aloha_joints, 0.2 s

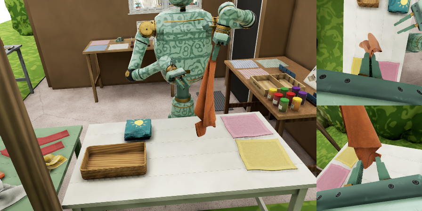R joints 15 27 -42 132 27 -75 48, 421 -52 1160, 75 46 -47, 52 -85 0, 32. L joints 105 17 -84 63 140 -110 -15, 548 65 1360, 7 -26 -96, -98 14 -11, 3. Torso joints 529. Base. Camera 1668 -267 1736, -88 4 -48, 7 100 -5
[1.825, 0.297, -1.465, 1.100, 2.447, -1.928, -0.254, 0.02, 0.255, 0.465, -0.736, 2.310, 0.472, -1.307, 0.833, 0.29, 0.529, 0.000, 0.000, 0.000]

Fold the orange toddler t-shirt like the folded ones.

[1.844, 0.298, -1.495, 1.128, 2.415, -1.879, -0.119, 0.00, 0.236, 0.450, -0.728, 2.322, 0.443, -1.338, 0.857, 0.29, 0.529, 0.000, 0.000, 0.000]
